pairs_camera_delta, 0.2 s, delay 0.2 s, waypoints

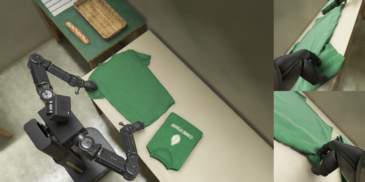R 3 269 2069, 4 40 92, 77 -60 23, 36, tips 13 15 104, 18 64 105, 3 63 105, -10 64 102, -23 66 92. L -354 -8 2204, 4 40 92, -98 17 -3, 39, tips 13 -13 105, 18 -65 105, 4 -66 105, -10 -66 102, -24 -68 92. Base. Camera 2030, -4 -40 -92

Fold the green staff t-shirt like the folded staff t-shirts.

R: position x=+0 y=+4 z=+16 rotation rx=+0.0 ry=+0.1 rz=+0.0 grip=+1 thumb thumb_x=+0 thumb_y=+0 thumb_z=+0 index index_x=+0 index_y=+0 index_z=+0 middle middle_x=+0 middle_y=+0 middle_z=+0 ring ring_x=+0 ring_y=+0 ring_z=+0 little little_x=+0 little_y=+0 little_z=+0 | L: position x=+0 y=+7 z=+14 grip=+1 thumb thumb_x=+0 thumb_y=+0 thumb_z=+0 index index_x=+0 index_y=+0 index_z=+0 middle middle_x=+0 middle_y=+0 middle_z=+0 ring ring_x=+0 ring_y=+0 ring_z=+0 little little_x=+0 little_y=+0 little_z=+0 | base forward=+0 left=+0 turn_left=+0.0
